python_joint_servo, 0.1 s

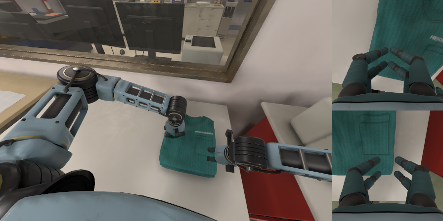R joints 93 58 -113 144 -121 76 -3, 335 -159 156, 24 1 -97, 6 -100 0, 29, tips 19 -22 131, 19 23 131, -19 23 131, -19 -23 131. L joints 92 28 -106 113 -101 76 18, 401 52 151, 10 1 -99, 35 -94 2, 3, tips 19 12 129, 19 -7 128, -19 -8 127, -19 8 128. Torso joints 714. Base. Head 15 50. Camera 128 19 659, 62 17 -77, 26 -97 0
right.servo_j([1.615, 1.010, -1.974, 2.507, -2.112, 1.320, -0.047])
right.gripper.move(0.029)
right.move_thumb(0.019, -0.022, 0.131)
right.move_index(0.019, 0.023, 0.131)
right.move_middle(-0.019, 0.023, 0.131)
right.move_ring(-0.019, -0.023, 0.131)
left.servo_j([1.599, 0.485, -1.854, 1.971, -1.760, 1.318, 0.307])
left.gripper.move(0.003)
left.move_thumb(0.019, 0.012, 0.129)
left.move_index(0.019, -0.007, 0.128)
left.move_middle(-0.019, -0.008, 0.127)
left.move_ring(-0.019, 0.008, 0.128)
torso.move(0.714)
base.move(0.000, 0.000, 0.000)
head.move(0.262, 0.873)

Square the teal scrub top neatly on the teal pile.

right.move_thumb(0.019, -0.023, 0.131)
right.move_index(0.019, 0.022, 0.131)
right.move_ring(-0.019, -0.022, 0.131)
left.servo_j([1.564, 0.430, -1.829, 1.842, -1.710, 1.316, 0.357])
left.gripper.move(0.001)
left.move_thumb(0.019, 0.014, 0.130)
left.move_index(0.019, -0.010, 0.130)
left.move_middle(-0.019, -0.011, 0.129)
left.move_ring(-0.019, 0.011, 0.130)
head.move(0.260, 0.872)
